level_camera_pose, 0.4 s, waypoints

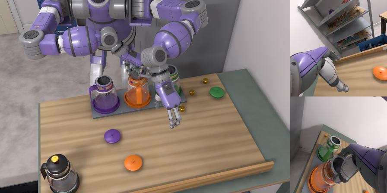R -37 935 989, 2 100 -2, 99 -2 -13, 53, tips 14 13 124, 24 81 125, 6 80 125, -10 42 57. L 72 874 701, 0 100 0, -55 0 84, 86, tips 15 4 124, 24 -97 125, 6 -97 125, -10 -40 66. Base. Camera 1125, 0 74 67, 100 0 0
R491734497502600498599498487053t500500500i500500500m500500500r500500500 L518719425500600500445500584086t500500500i500500500m500500500r500500500 B500500500

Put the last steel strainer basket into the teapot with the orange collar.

R491734497502600498599498487055t500499500i500501500m500501500r500499501 Lt500499500m500499500
